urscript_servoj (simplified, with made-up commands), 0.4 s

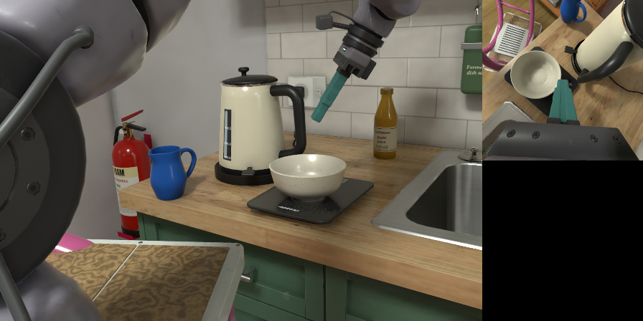R joints -61 56 9 58 -7 95 20, 414 589 158, -51 1 -86, -17 98 11, 0. Camera 418 -271 329, -17 94 -29, 98 16 -6
servoj([-1.0662, 0.9820, 0.1505, 1.0161, -0.1218, 1.6506, 0.3529])
rq_move(255)

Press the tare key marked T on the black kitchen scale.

servoj([-1.0749, 1.3331, 0.1879, 0.4911, -0.2234, 1.9792, 0.1939])
